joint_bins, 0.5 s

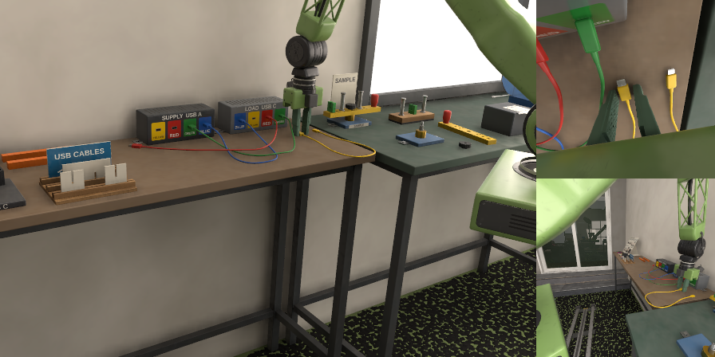R joints 12 42 118 1 19 9, 738 -147 0, 0 1 -100, -38 -93 0, 25. Torso joints 653. Base. Camera 24 1379 490, 44 -83 -35, -87 -49 5

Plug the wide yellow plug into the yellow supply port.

128 129 128 126 127 130 0 128 128 128 128
